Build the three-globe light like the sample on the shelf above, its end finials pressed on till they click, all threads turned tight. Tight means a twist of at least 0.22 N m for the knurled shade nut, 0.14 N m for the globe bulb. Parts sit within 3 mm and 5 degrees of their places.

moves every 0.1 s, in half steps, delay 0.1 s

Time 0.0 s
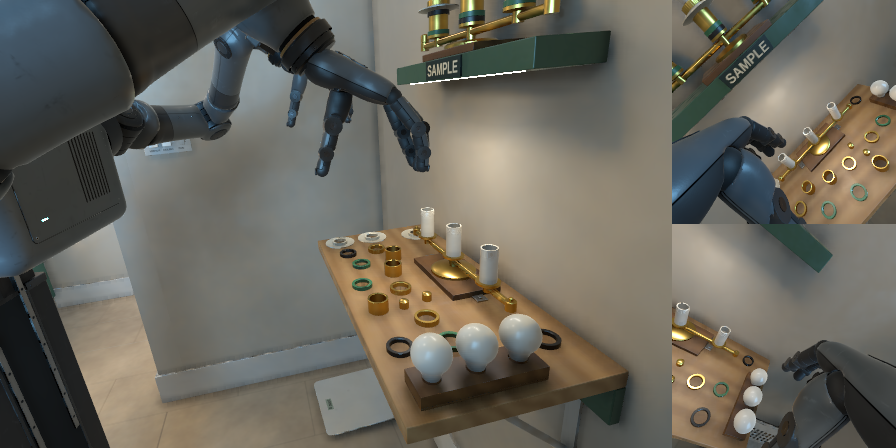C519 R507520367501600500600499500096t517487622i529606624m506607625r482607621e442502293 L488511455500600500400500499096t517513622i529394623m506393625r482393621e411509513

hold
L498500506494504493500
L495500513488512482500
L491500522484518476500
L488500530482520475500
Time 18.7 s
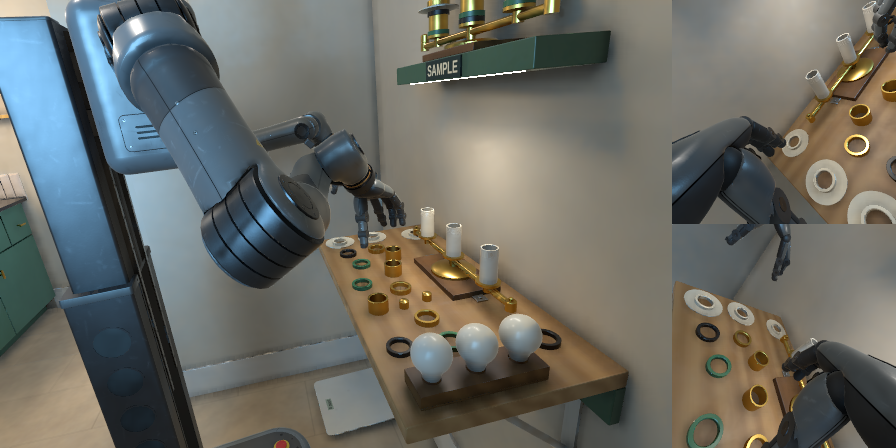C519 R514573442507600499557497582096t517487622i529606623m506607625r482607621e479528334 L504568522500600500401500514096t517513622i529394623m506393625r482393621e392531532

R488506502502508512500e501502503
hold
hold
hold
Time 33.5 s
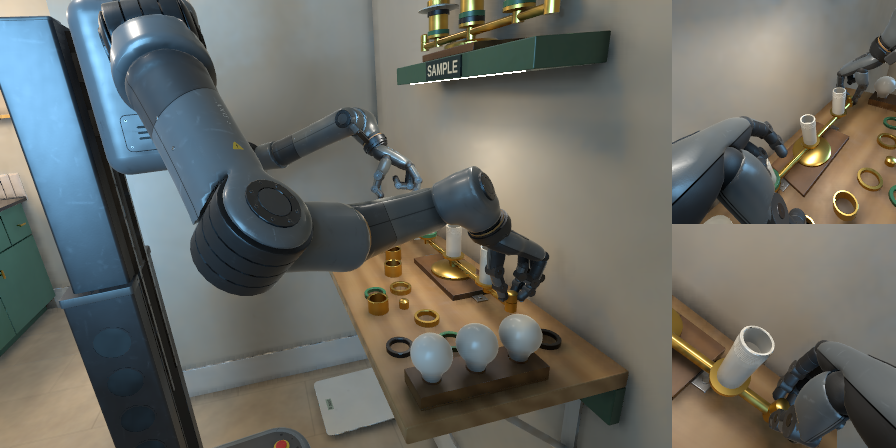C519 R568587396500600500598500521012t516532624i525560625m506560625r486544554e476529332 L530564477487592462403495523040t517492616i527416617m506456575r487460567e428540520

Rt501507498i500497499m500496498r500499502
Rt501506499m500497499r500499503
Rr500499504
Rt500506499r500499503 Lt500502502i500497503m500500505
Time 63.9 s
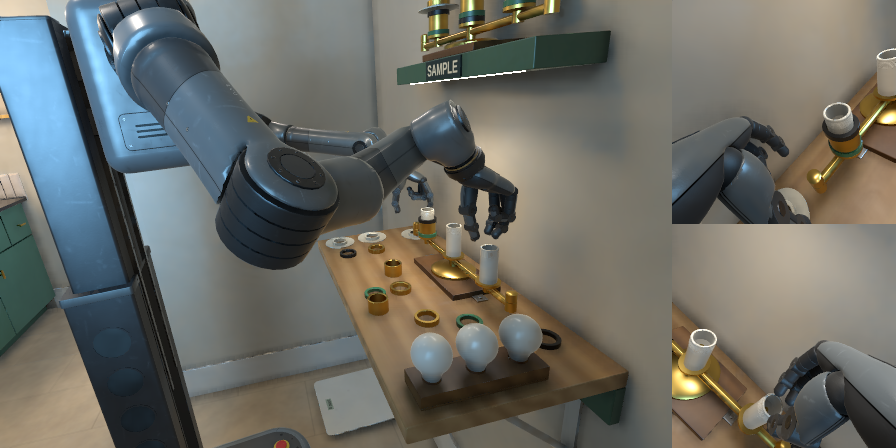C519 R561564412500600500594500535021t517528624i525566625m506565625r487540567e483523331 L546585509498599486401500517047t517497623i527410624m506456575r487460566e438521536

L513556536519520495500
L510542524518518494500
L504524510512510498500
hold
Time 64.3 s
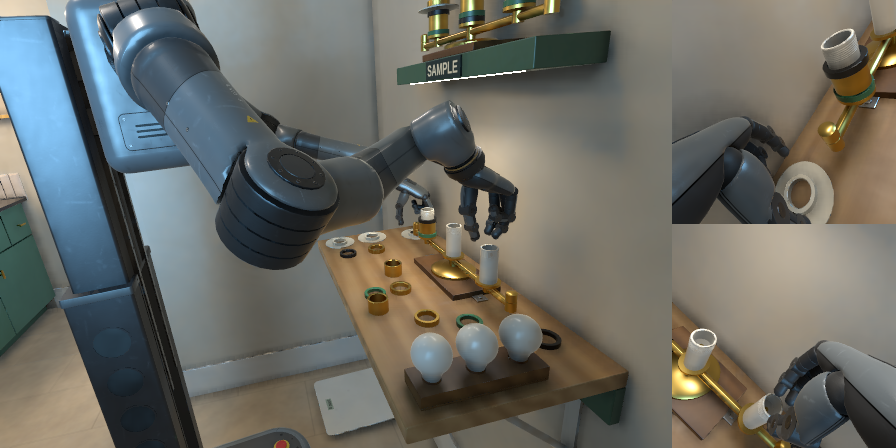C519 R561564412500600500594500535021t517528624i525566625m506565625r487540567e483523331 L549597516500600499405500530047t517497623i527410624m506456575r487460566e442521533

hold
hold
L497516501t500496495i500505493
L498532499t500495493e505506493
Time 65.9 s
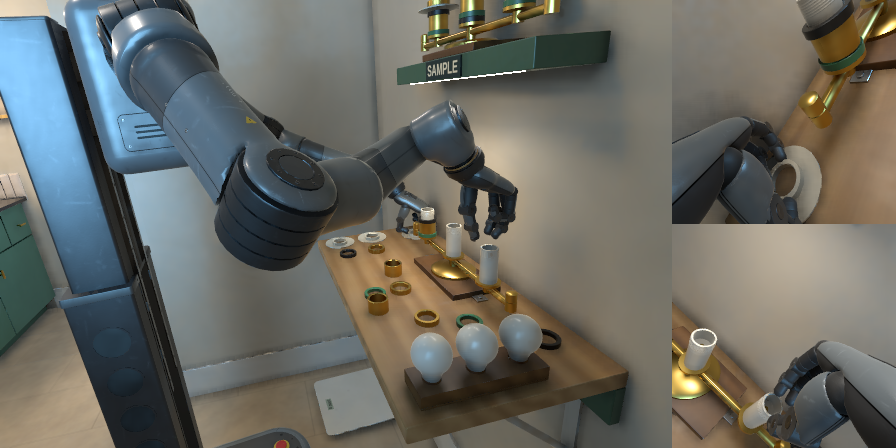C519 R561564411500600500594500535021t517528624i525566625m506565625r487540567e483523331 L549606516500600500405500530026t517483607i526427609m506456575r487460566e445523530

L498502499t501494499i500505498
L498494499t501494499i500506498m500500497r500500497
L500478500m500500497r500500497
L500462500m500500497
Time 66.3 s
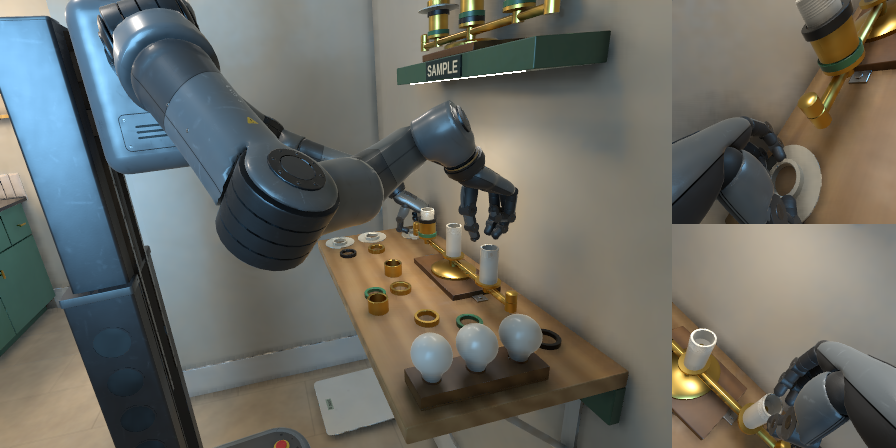C519 R561564412500600500594500535021t517528624i525566625m506565625r487540567e483523331 L549605516500600500405500530024t517481607i526427609m506456572r487460563e444523530

L498444499t500494499i499506498m500500497r500500497
L497428497499498502500
L493418486499494502500m500500497r500499497
L490416472501492503500
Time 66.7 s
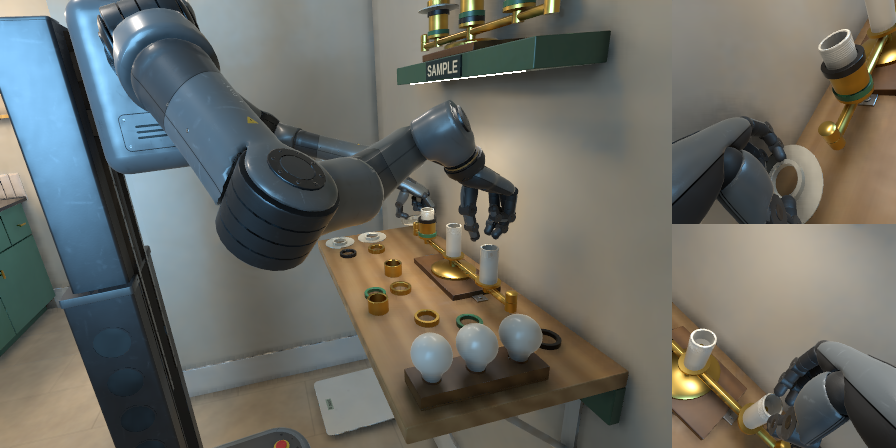C519 R561564412500600500594500535021t517528624i525566625m506565625r487540567e483523331 L548589515500600500404500528023t517481608i526427609m506456568r487460559e440519536

L486424455500490504500
L481432442500488504500t501494499m500500497r500499498
L479442431500488504500
L482452423500490504500e508500497
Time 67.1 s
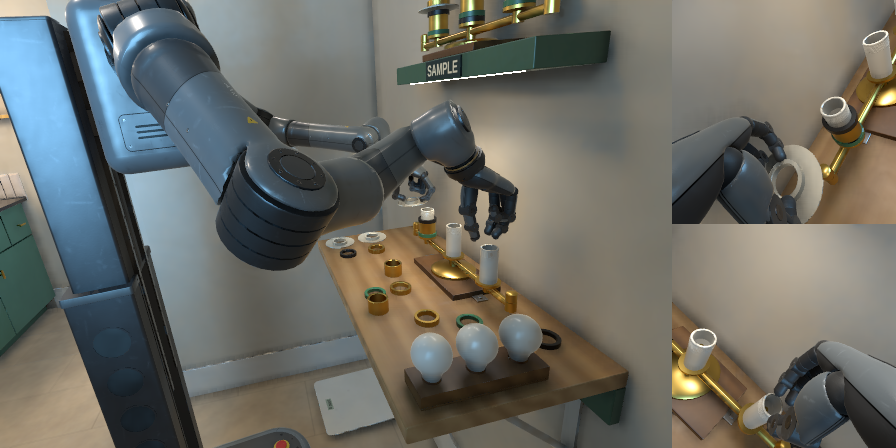C519 R561564412500600500594500535021t517528624i525566625m506565625r487540567e483523331 L544574503497600501402497520023t517481608i526427609m506456564r487458557e438518538

L487462417500490504500
L494470415500490504500
L512482425499490502500
L528496438501490503500
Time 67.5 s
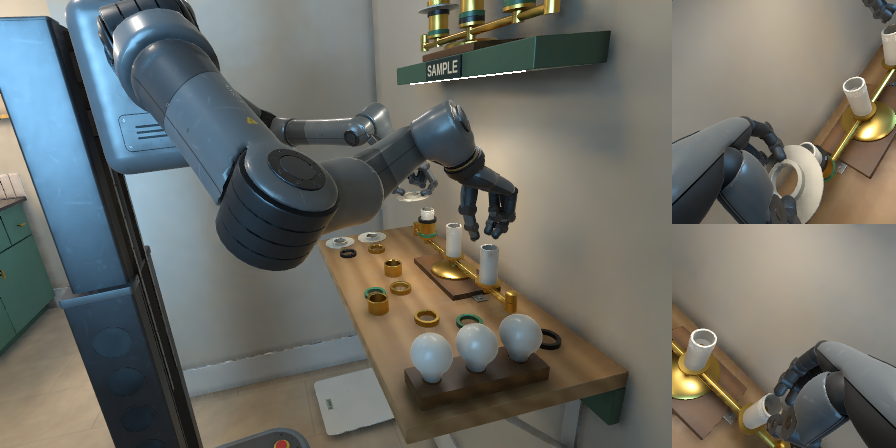C519 R561564412500600500594500535021t517528624i525566625m506565625r487540567e483523331 L543567485495600500401495512023t517481608i526427609m506456564r487458556e444520533

L536506465500490504500
L535508489500490504500
L520506500
L506502502
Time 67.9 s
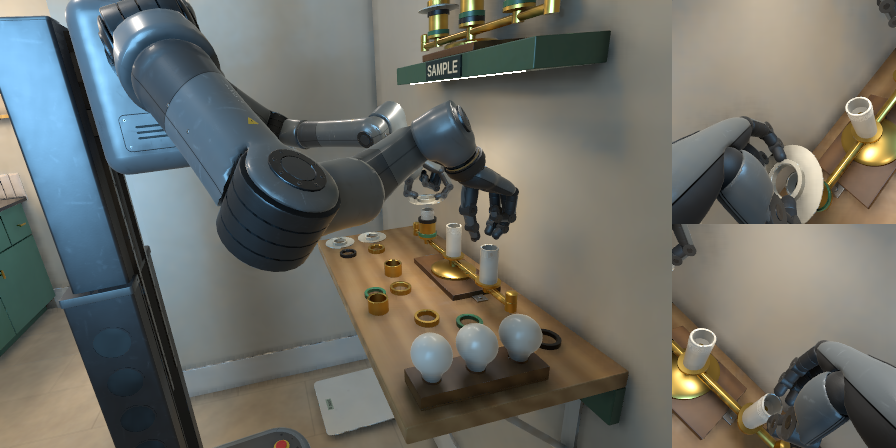C519 R561564411500600500594500535021t517528624i525566625m506565625r487540567e483523331 L550568480491600501401491505023t517481608i526427609m506456564r487458556e451521527

hold
hold
R483492495500494500500t500497500i500502500m500503500 L500516500
R463486491500490500500t500492500i501508500m500508500 L502532501
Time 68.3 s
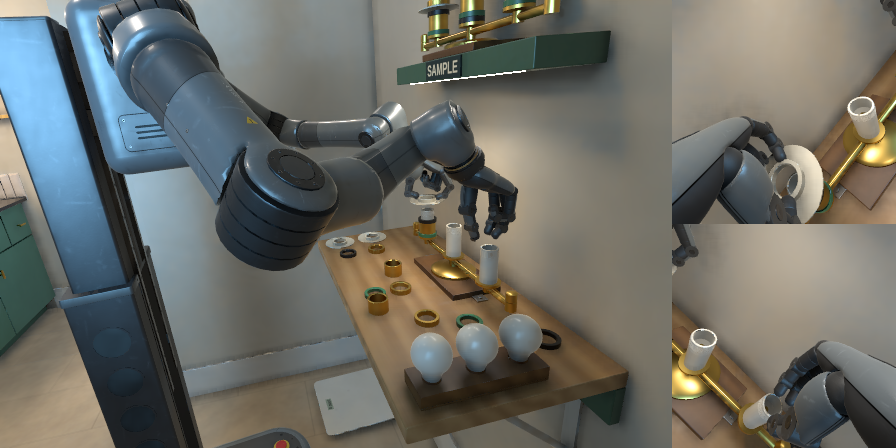C519 R561564412500600500593500536021t517528624i525566625m506565625r487540567e483523331 L550569481492600500400492505023t517481608i526427609m506456564r487458556e451521527

R442496484500488500500t500487500i501513500m500513500 L499530502
R429512479500488500500t500483500i502516500m500517500 L498520499499500497500
R429536479500488500500t500484500i501515500m500515500 L498524499
R435558479502488501500 L498530499
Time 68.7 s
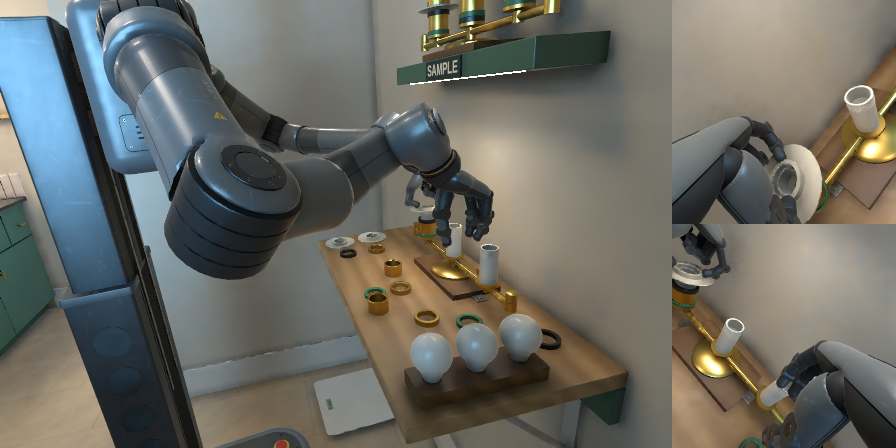C519 R547565408501600500590500544050t517514624i527580625m506581625r487540567e475521324 L550575481492600500400492505023t517481608i526427608m506456564r487458556e450523526

R447572482502488501500 L500524500
R456578486500488500500 L502516501t502494498i500506499m500499499r500499500
R463578489500488500500 L502508501
R472572490500488500500
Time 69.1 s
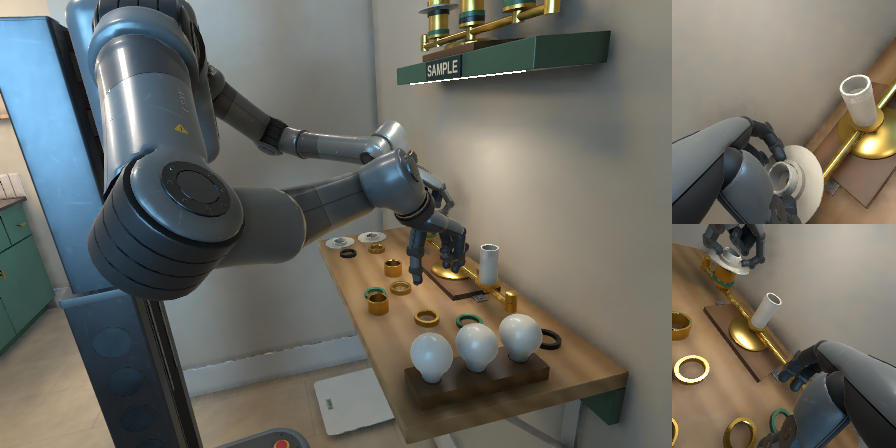C519 R535583404501600500584499554065t517506624i527587625m506587625r487540567e462522319 L550580481493600500400493505024t517481608i526427609m506455563r486457556e450525525

R483560493500488500500
R491546496500488500500
R496524498
hold
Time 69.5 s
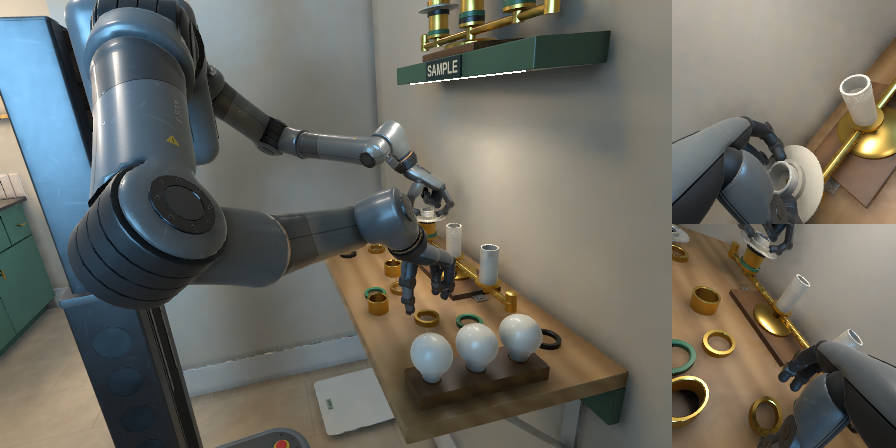C519 R532593403501600500580499560065t517506624i527587625m506587625r487540567e460524319 L550580481493600500400493505024t518481608i526427609m506455563r486457556e450525525

hold
L499498502t501495499i500504499
L499492502t500498500i500502500e502492505
L497474501t500501500i500499500e502486512
L490456498497502501500t500502500
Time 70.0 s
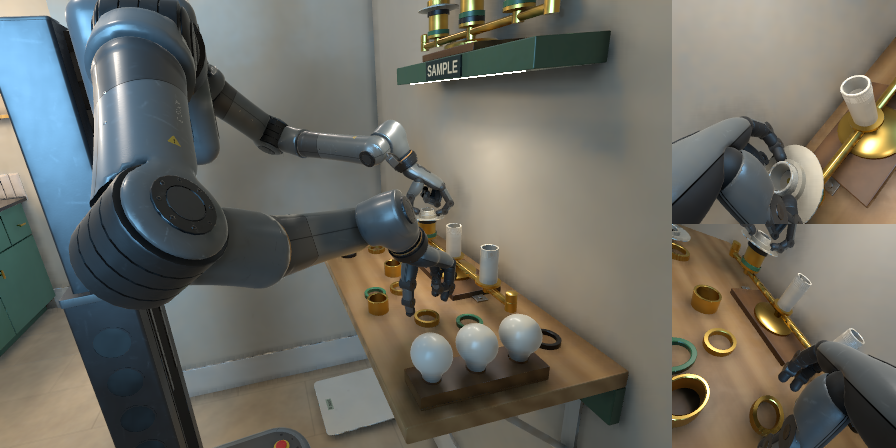C519 R533593403501600500580499560065t517506624i527587625m506587625r487540567e460524319 L550577481493600500400493505023t518481608i526428609m506455563r486457556e450523526

R498500499500498500500 L463450495490506502500t500504500i501496500m500501502r500501502
L435454499487508501500t500509506i501491506m500501506r500501505
R500500500500500500500 L416472504486508503500t499512512i501486513r500503507
L407494509485508505500t499511514i500490513m500500506r500502507
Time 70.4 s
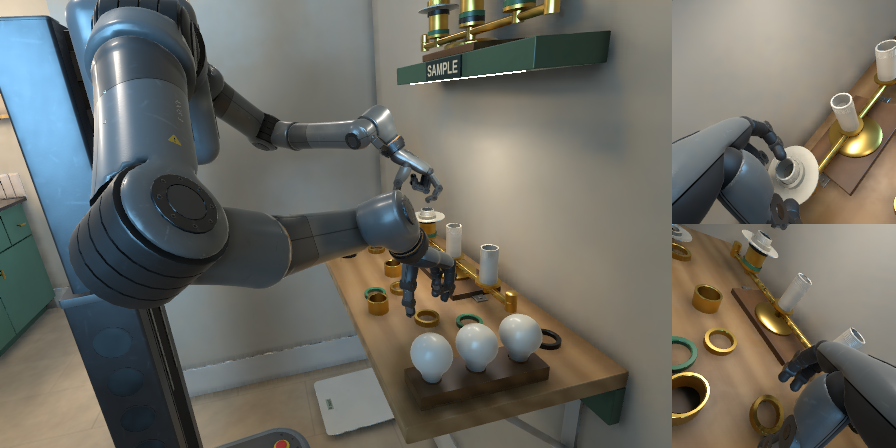C519 R533593403500600500580500560065t517506624i527587625m506587625r487540567e460523319 L537568481492599492401492511036t517489614i527418616m506456568r487459561e440522534

L408518513484510502500i500494508m500500506r500501505
L411536517484510502500i500498503m500500505r500500503
L414550518483508504500t500501501m500500504
L422556520483508504500t500501500r500500501
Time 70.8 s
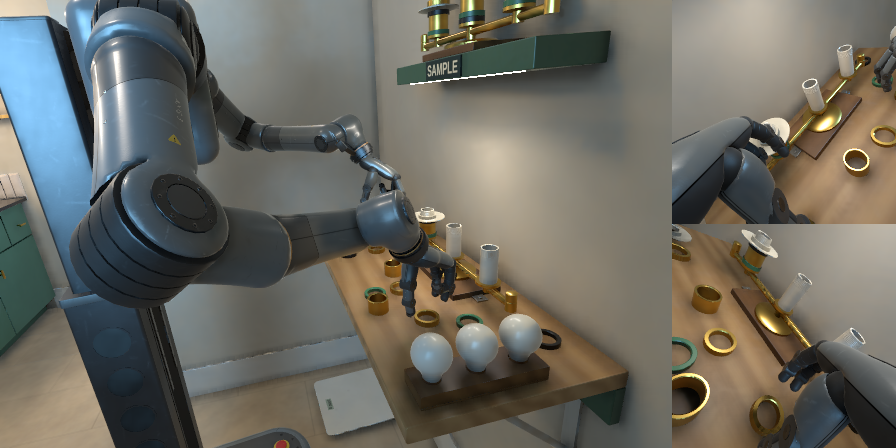C519 R533593403500600500580499560065t517506624i527587625m506587625r487540567e460523319 L518574484489598481402493518046t517496623i527411624m506456574r487460566e420521541

L428562522484510502500
L432564522484510502500
L441566521486508503500
L451564519486508503500
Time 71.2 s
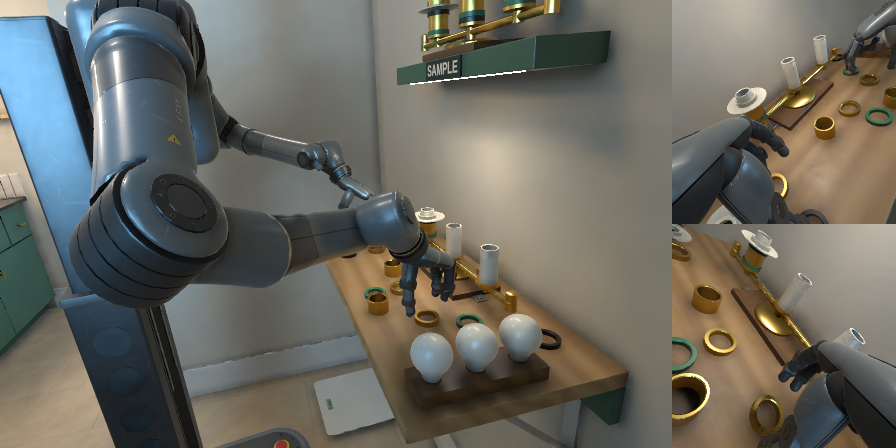C519 R533593403501600500580499560065t517506624i527587625m506587625r487540567e460523319 L503588488486595471404494526047t516496623i527411624m506456575r487460566e407518544

L466554514486508503500
L479542509487508501500
R500500500 L491522505491506501500
L499506502497502501500
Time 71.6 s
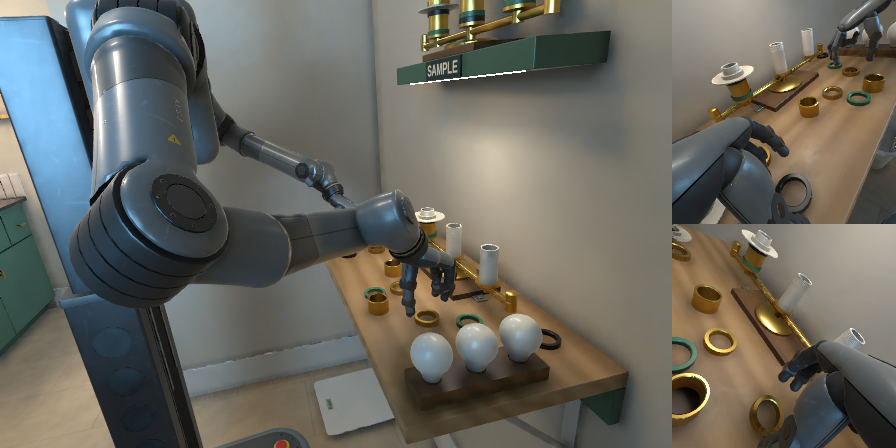C519 R533593403501600500580500560065t517506624i527587625m506587625r487540567e460523319 L497597490484592463405496532047t516497623i527411624m506456575r487460566e406516545

hold
L498500499
hold
hold
